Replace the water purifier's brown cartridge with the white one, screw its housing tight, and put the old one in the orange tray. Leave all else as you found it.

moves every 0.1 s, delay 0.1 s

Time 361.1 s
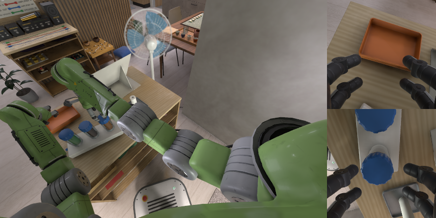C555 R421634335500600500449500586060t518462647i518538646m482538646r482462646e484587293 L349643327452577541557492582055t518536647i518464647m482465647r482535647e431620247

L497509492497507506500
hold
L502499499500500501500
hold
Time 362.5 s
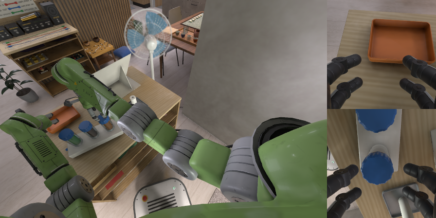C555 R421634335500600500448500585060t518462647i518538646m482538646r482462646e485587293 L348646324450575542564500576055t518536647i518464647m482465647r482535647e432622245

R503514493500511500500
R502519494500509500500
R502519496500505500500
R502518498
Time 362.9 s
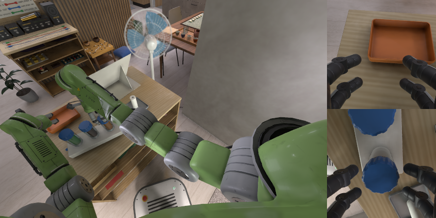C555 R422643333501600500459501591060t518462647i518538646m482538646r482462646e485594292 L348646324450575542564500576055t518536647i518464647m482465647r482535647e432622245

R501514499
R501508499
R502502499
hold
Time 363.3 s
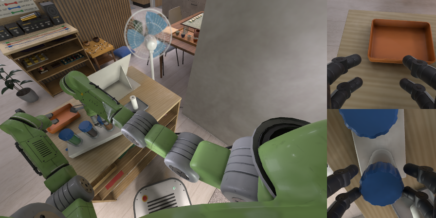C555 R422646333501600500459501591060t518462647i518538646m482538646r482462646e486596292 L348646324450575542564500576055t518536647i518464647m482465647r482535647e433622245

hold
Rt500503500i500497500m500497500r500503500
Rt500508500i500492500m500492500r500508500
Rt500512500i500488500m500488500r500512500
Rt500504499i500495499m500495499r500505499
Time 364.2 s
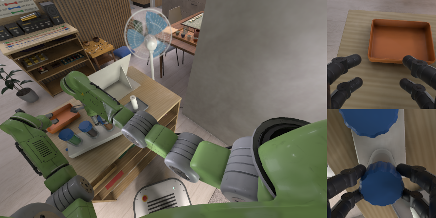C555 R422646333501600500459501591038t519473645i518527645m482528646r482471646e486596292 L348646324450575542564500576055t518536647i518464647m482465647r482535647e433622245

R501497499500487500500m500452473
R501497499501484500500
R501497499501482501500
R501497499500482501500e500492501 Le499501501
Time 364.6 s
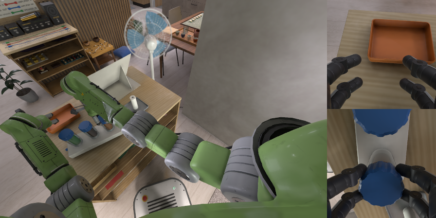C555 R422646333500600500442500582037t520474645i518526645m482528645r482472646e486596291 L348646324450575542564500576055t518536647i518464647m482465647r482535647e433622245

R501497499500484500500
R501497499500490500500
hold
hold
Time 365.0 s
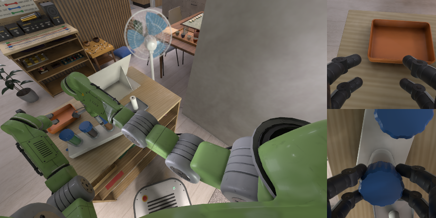C555 R422647333500600500428501570037t520474645i518526645m482528645r482472646e486595291 L348647324450575542564500576055t518536647i518464647m482465647r482535647e432623245

R501497499500485501500
R501497499500470501500
R501497499500459500500
R501497499500452500500
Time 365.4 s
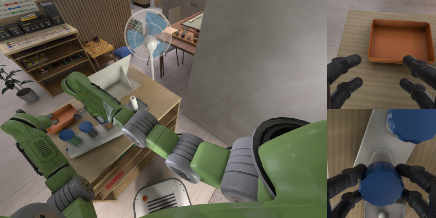C555 R422647333500600500411500546037t520474645i518526645m482528645r482472646e486593291 L348647324450575542564500576055t518536647i518464647m482465647r482535647e432623245

R501497500500449501500
R501497500499449501500
R500497500500449500500
R500497500500448501500
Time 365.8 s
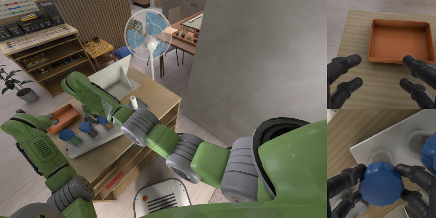C555 R422647333500600499404500472037t520474645i518526645m482528645r482472646e486590291 L348647324449575542564500576055t518536647i518464647m482465647r482535647e432623245

R500497500499448501500e500497502
R500497500499448500500e498501503 L501499500e500497501
R500497499500448500500
R500497499500448501500
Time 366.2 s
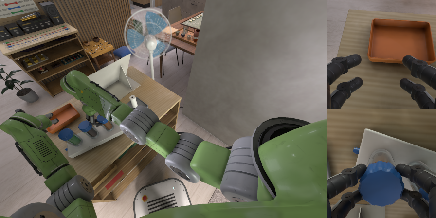C555 R422646333501600499451500413037t520474645i518526645m482527645r482472646e486589291 L348646324449575542564500576055t518536647i518464647m482465647r482535647e432622245

R500497499499449501500e500497501
R500497499499448500500e498500502
R499497499499448500500
R499497498499449500500e498498501 Le499499501
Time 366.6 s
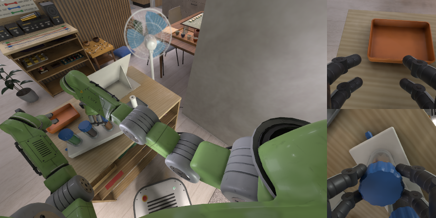C555 R422645333501600499526499404037t520474645i518527645m482528645r482472645e486587291 L348645324450575542564500576055t518536647i518464647m482465647r482535647e432621245

R500497498499448501500t498532485i501453474m501452473r501548473
R500497498499448501500i501453474m501452473r501548473
R500497498500449500500i501453474m501452473r501548473
R500497498500449500500i501453474m501452473r501548473
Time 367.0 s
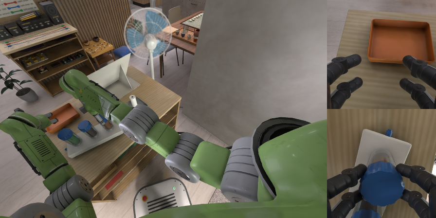C555 R422644333501600500586499450037t519474645i518527645m482528645r482472645e486586291 L348645324450575542564500576055t518536647i518464647m482465647r482535647e432621245

R500497497499448500500i501453474m501452473r501548473
R500497497499448500500i501453474m501452473r501548473
R500497497500448500500i501453474m501452473r501548473
R501497497500448500500i501453474m501452473r501548473
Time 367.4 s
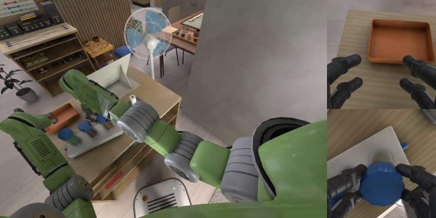C555 R422644333501600500597499525037t519474645i518527645m482528646r482472645e486581291 L348645324450575542564500576055t518536647i518464647m482465647r482535647e432621245

R501497498499449500500i501453474m501452473r501548473
R501497498499449500500i501453474m501452473r501548473
R501497498500448500500i502454474m501452473r501548473
R501497498500450500500i502454474m502452473r502548473
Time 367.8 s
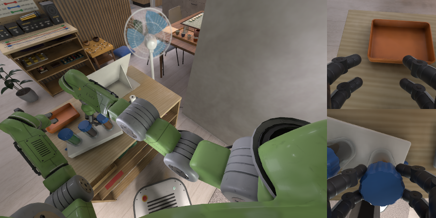C555 R422644333501600500552500585037t519474645i518527645m482528646r482472645e487580291 L348645324450575542564500576055t518536647i518464647m482465647r482535647e432621245

R501497498500459500500i502454474m502452473r502548473
R501497498500470500500i502454474m502452473r502548473
R501497498500483500500i502454474m502452473r502549473
Ri502454474m502452473r502549473
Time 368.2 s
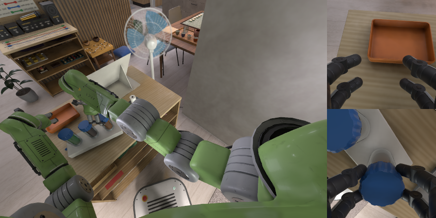C555 R422644333501600500500500600037t519474645i518526645m482528646r482472645e487580291 L348645324450575542564500576055t518536647i518464647m482465647r482535647e432621245

Ri502454474m502452473r502548473
Ri502454474m502452473r502548473
Rt499525490i501463483m501461482r501539482
Rt500509498i501486497m501486497r501515497e499504501 Le499499501
Rt500499500i500500501m500500501r500500501
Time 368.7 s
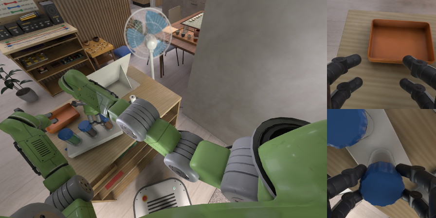C555 R422644333501600500498500600037t519474645i518527646m482528646r482472646e487581291 L348645324450575542564500576055t518536647i518464647m482465647r482535647e432621245

R501498499500501500500t500499500i500501500m500501500r500499500
Rt500499499i500501499m500501499r500499499e500506501
R502499499500502500500t500498500i500501499m500501499r500499499e500509501 Le499499501
R502500499500504500500t500495500i500506499m500504499r500496499e500510501 Le499498501
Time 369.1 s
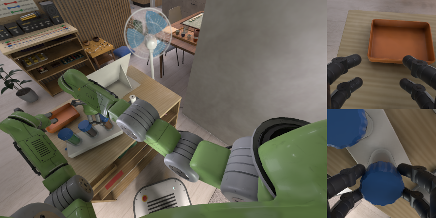C555 R421643333501600500499500600043t519471645i518530646m482532646r482469646e486583291 L348645324450575542564500576055t518536647i518464647m482465647r482535647e432620245

R502500500500508500500t499492501i500509500m500507500r500492500
R502500500500516500500i500508501
R502500499500531500500t500496501i500504501r500496501
R502500499500545500500r500499501
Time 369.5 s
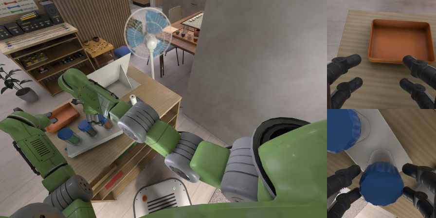C555 R422643333501600500518500598059t518463646i518538646m482538646r482462646e486585291 L348644324449575543564500576055t518536647i518464647m482465647r482535647e433620245

R502499499501551500500t500499500
R502499499501553500500
R502500499500553500500
R502500499500553500500
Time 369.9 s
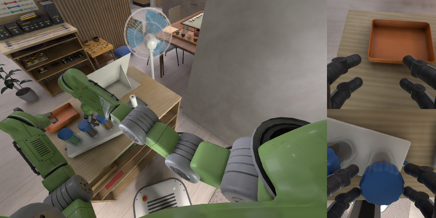C555 R422643333501600500582499558061t519462646i518538647m482539646r482461647e486590291 L348644324450575542564500576055t518536647i518464647m482465647r482535647e433620245

R501499499501552500500
R501499499501552500500
R501499499500552500500
R502499499500553500500
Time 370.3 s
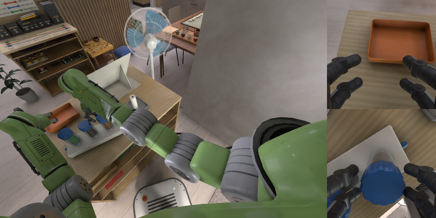C555 R422643333501600500598499482061t519462646i518538647m482539646r482462647e485593292 L348644324450575542564500576055t518536647i518464647m482465647r482535647e433620245

R502499499500553499500
R502499499500552500500
R501499499500552500500
R502499499500553500500
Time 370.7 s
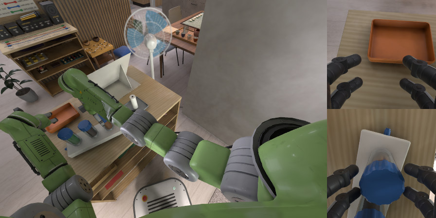C555 R422643333501600499556499417061t519462646i518538647m482539646r482462647e485596292 L348644324450575542564500576055t518536647i518464647m482465647r482535647e433620245

R501498499500553500500
R502499500501552499500
R502499499500552499500
R501499499500552500500
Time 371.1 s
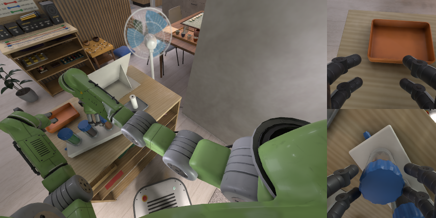C555 R422643333501600499470499405061t519462646i518538647m482539646r482462647e484598293 L348644324450575542564500576055t518536647i518464647m482465647r482535647e433620245

R502499499501553500500
R502499499501553500500
R501499499500552500500
R501499499500552500500
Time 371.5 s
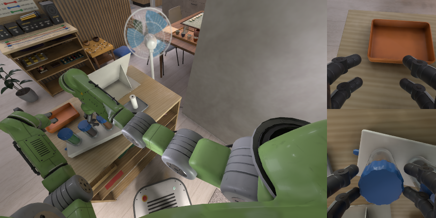C555 R421643333500600499411500455061t519462646i518538647m482539646r482462647e484600293 L348644324450575542564500576055t518536647i518464647m482465647r482535647e432620245

R502499499500553500500
R502499499500551500500
R502499499500541500500
R502499499501530500500
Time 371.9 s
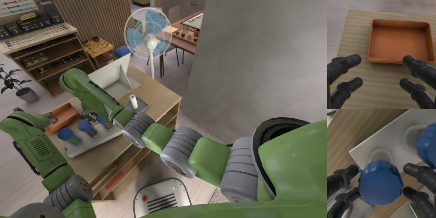C555 R422643333500600499402500520060t519462646i518538647m482539646r482462647e484601293 L348644324450575542564500576055t518536647i518464647m482465647r482535647e433620245

R502499499501516500500
R501499499500505500500
R502499499
hold
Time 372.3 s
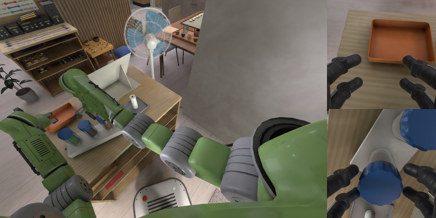C555 R422644333500600499408500540060t519462646i518538647m482539646r482462647e484601293 L348644324450575542564500576055t518536647i518464647m482465647r482535647e433620245

hold
Rt500503501i500497500m500497501r500503500
Rt500508501i500492500m500492501r500508500
Rt500512500i500488500m500488500r500512500
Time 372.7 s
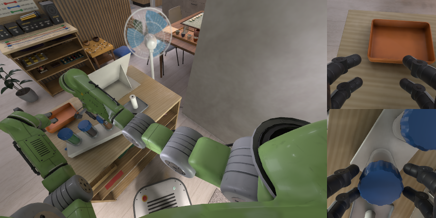C555 R422643333500600499408500539050t519468647i518533647m482534647r482466647e484601293 L348644324450575542564500576055t518536647i518464647m482465647r482535647e433620245

Rt500504500i500496500m500496500r500504500
Rt500511497i500484496m500484496r500517496
Rt500526490i500465486m500466486r500536485
Rt500537482i500451473m500451473r500550472
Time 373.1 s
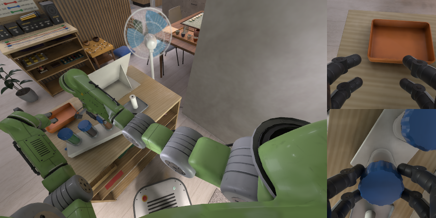C555 R422644333500600499408501539040t519472646i518527646m482527646r482472646e484601293 L348644324450575542564500576055t518536647i518464647m482465647r482535647e432620245

Rt500537482i500452473m500452473r500549472
R501498499500498501500t499535483m500453474
R501497499500486501500r500548473
R501497499500472500500
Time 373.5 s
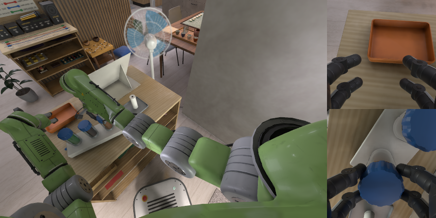C555 R422644333500600499405500531038t520473646i518527646m482527645r482472646e484602293 L348644324450575542564500576055t518536647i518464647m482465647r482535647e432620245

R501497499500459500500
R501497499500450501500
R501497499500447501500
R501497499500446500500
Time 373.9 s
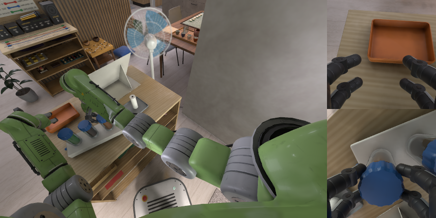C555 R422644333500600499407499463038t520473646i518527646m482527645r482472646e485601293 L348644324450575542564500576055t518536647i518464647m482465647r482535647e432620245

R501497499500446500500
R501497499500447501500
R501497499500446501500
R501497499500446501500
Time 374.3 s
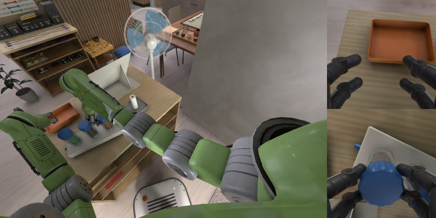C555 R422644333500600499463499407038t520473645i518527646m482527646r482472646e485599293 L348644324450575542564500576055t518536647i518464647m482465647r482535647e432620245

R501497499500446501500
R501497499500446500500
R501497499500446500500
R501497499499446501500
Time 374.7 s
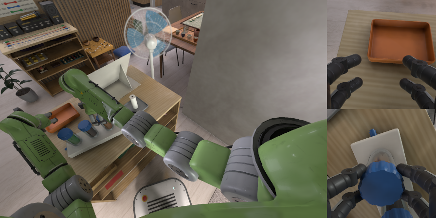C555 R422644333501600499552499414038t520473645i518527646m482527646r482473646e485596292 L348644324450575542564500576055t518536647i518464647m482465647r482535647e432620245

R501497499499446501500
R501497499500447501500
R501497499500447501500i501452472m501453473r501547473
R501497499500446500500
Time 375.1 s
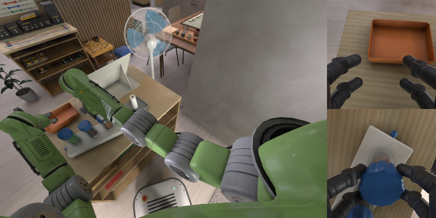C555 R422643333500600499595499469038t520473645i518528646m482527646r482473646e486594292 L348644324450575542564500576055t518536647i518464647m482465647r482535647e432620245

R501497499500446500500
R501497499500447501500
R501497499499447501500
R501497499499446500500
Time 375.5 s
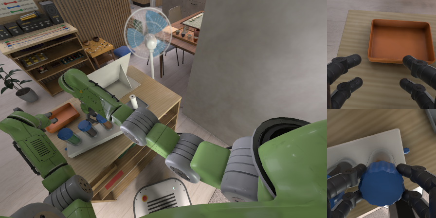C555 R422643333501600500588500547038t520473645i518527646m482527646r482473646e486590291 L348644324450575542564500576055t518536647i518464647m482465647r482535647e432620245

R501497499500446500500
R501497499500448501500e500494500
R501497499500458501500i501452472m501453473r501547473
R501497499500470500500i501452472m501453473r501547473
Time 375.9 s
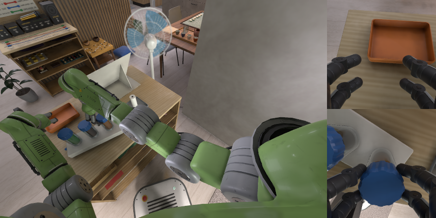C555 R422643333500600500533500595038t520473645i518527646m482527646r482473646e487587291 L348644324450575542564500576055t518536647i518464647m482465647r482535647e432620245

R501497499500484500500i501452472m501453473r501547473
Ri501452472m501453473r501547473
Rt498534484i501452472m501453473r501547473
Ri501452472m501453473r501547473
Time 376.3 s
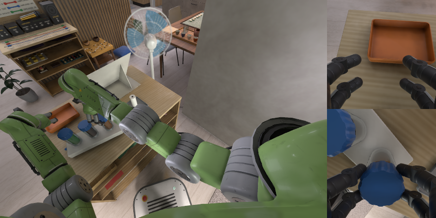C555 R422643333500600500518500598039t519473645i518528646m482528646r482472646e487586291 L348644324450575542564500576055t518536647i518464647m482465647r482535647e432620245

Rt499526490i501461482m501462483r501538483
Rt500509497i500486496m500486496r500514496
Rt501500500i500500501m500500501r500500501
Rt500499500i500501500m500501500r500499500
R501498499499502500500t500499500i500501500m500501500r500499500
R501499499499503500500t500499499i500501499m500501499r500499499
R501499499500504500500t500495500i500505500m500505500r500495500
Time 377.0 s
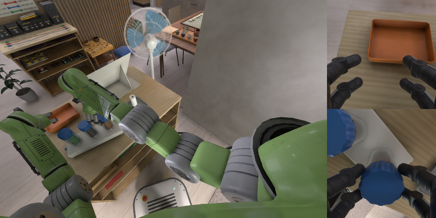C555 R422643333500600499520500598044t520470646i518530646m482531646r482469646e486586291 L348644324450575542564500576055t518536647i518464647m482465647r482535647e432620245

R501500499500508500500t499492501i500509500m500508500r500492500
R502500498500516500500i500507500m500508500r500492500
R503500499500530500500i500504500m500504500r500496500
R502499499500543500500r500499500
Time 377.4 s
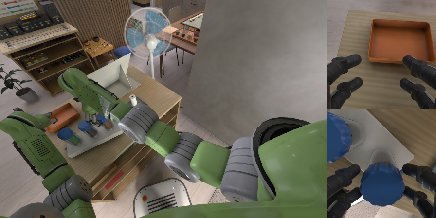C555 R422643333500600499538500592059t519463646i518538646m482538646r482462646e486587291 L348644324450575542564500576055t518536647i518464647m482465647r482535647e433620245

R502500499500549500500
R502500499501550499500t500499500
R502500499500550499500
R501498499500550500500
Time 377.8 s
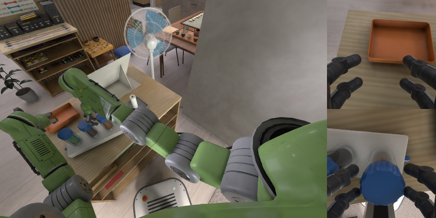C555 R422643333501600500590500543061t519462647i518538646m482539646r482461646e486591292 L348644324450575542564500576055t518536647i518464647m482465647r482535647e432620245

R502499500500550500500
R501499499500550500500
R501499499500551500500
R501499499501550499500
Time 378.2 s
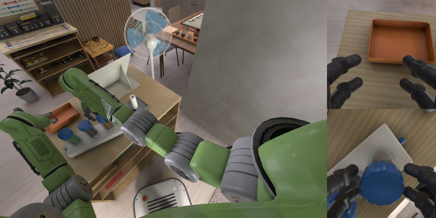C555 R422643333500600499591500459061t519462647i518538646m482539646r482461646e485595292 L348644324450575542564500576055t518536647i518464647m482465647r482535647e433620245

R502499499500550499500
R502499499500550500500
R502499499500550500500
R502499499500550499500
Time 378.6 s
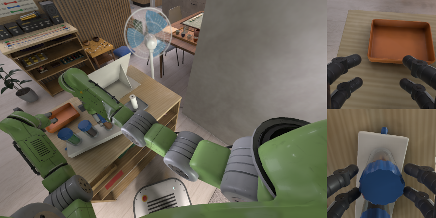C555 R422643333500600499547499412061t519462647i518538646m482539646r482461646e485597292 L348644324450575542564500576055t518536647i518464647m482465647r482535647e433620245

R502499499500550500500
R501499499500550500500
R502499499500550499500
R502498499500550499500
